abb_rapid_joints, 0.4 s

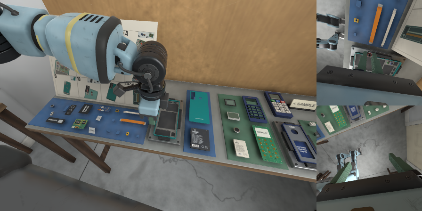R joints 63 131 -4 123 137 -93 22, 286 -408 286, 0 0 -100, 0 -100 0, 110. L joints 139 30 -108 113 -81 77 -4, 452 107 46, 0 1 -100, 99 11 0, 15. Torso joints 320. Base. Head 16 50. Camera 216 21 413, 62 18 -77, 28 -96 0
T_ROB_R: MoveAbsJ [62.8,131.4,-4.2,123.5,136.6,-93.5,22.0], vmax, fine, tool0;
T_ROB_R: g_MoveTo 110.0;
T_ROB_L: MoveAbsJ [138.6,30.3,-107.5,113.4,-80.9,76.8,-3.9], vmax, fine, tool0;
T_ROB_L: g_MoveTo 14.5;
Set_torso [319.9];
Set_base [0.0,0.0,0.0];
Set_head [16.0,50.0];

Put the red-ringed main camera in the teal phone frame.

T_ROB_R: MoveAbsJ [62.9,131.2,-4.7,123.9,136.3,-93.1,22.1], vmax, fine, tool0;
T_ROB_L: MoveAbsJ [134.0,22.5,-106.8,90.6,-79.6,78.1,-18.3], vmax, fine, tool0;
T_ROB_L: g_MoveTo 13.0;
Set_torso [323.3];
